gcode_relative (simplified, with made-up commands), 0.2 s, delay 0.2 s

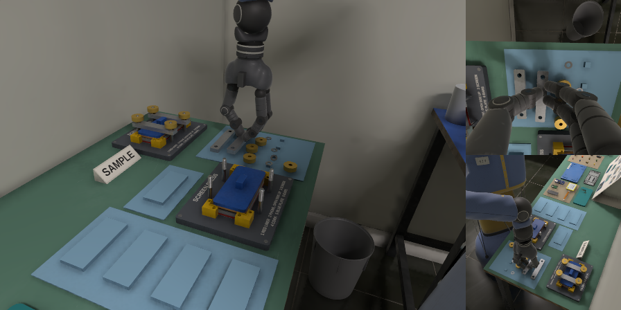R 689 -28 840, 1 0 -100, -79 -61 -1, 0, tips 0 -12 177, 15 10 178, -15 10 179. Camera 114 341 1157, 75 -44 -50, -49 -87 4

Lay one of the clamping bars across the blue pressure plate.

G91 G1 X-26.4 Y18.0 Z14.0 A-0.1 B0.4 C16.2 S0.0
